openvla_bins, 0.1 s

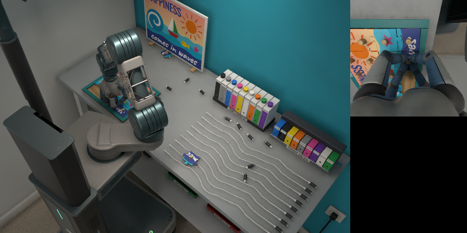R -273 -63 1647, 0 63 77, -100 3 -3, 13, tips 0 -17 157, 16 0 157, 0 16 157, -16 0 157. Base. Camera 1270, 1 -63 -77

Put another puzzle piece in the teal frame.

129 126 125 128 128 128 33 128 128 128 128 128 128 128 128 128 128 128 128 128 128 128
